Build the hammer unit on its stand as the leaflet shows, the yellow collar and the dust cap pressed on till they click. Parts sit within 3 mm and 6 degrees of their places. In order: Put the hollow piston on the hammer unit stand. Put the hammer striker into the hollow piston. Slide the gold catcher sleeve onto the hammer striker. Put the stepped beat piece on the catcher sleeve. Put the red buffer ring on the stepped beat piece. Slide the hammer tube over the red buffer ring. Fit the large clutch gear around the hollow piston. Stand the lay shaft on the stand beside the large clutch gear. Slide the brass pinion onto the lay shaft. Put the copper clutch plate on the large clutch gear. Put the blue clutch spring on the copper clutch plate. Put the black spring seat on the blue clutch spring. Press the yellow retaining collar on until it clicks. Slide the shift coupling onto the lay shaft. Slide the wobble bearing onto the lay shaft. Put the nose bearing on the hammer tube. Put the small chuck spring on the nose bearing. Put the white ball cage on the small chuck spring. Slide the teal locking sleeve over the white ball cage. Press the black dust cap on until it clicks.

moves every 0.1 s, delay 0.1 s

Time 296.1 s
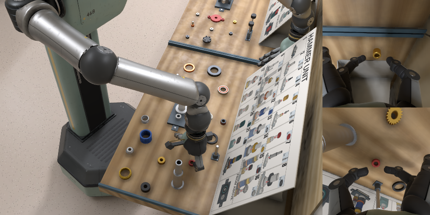C552 R531780411500600500470500595033t500474629i523603629m500525631r477603629e463675419 L626776510492598481593500463049t500534645i523397629m500467647r477397629e568678559

hold
L498507498t500497500m500503500
L498513496t500493500m500507500
L497514497t500490500m500510500
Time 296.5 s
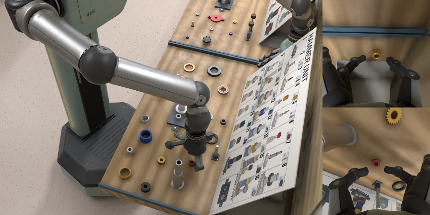C552 R531779411500600500470500595033t500474629i523603629m500525631r477603629e463675419 L626778510492598481593500463047t500533645i523397629m500468647r477397629e567679558

L498511499t500489500m500512500
L498506500t500489500m500512500
Lt500489500m500512500
Lt500498500i500501501m500504499r500501501
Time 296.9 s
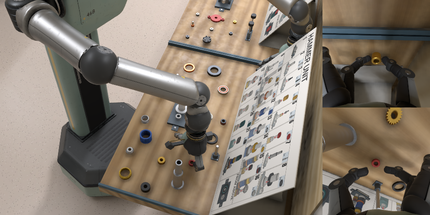C552 R531780411500600500470500595033t500474629i523603629m500525631r477603629e463675419 L626782509492598481593500463022t500521645i523397629m500481647r477397629e567683556

Lt500495499i500504503m500508497r500504503
Lt500492497i500506505m500514494r500506505
L498496501t500490496i500506505m500515494r500506505
L498487501t500488496i500506505m500516494r500506505
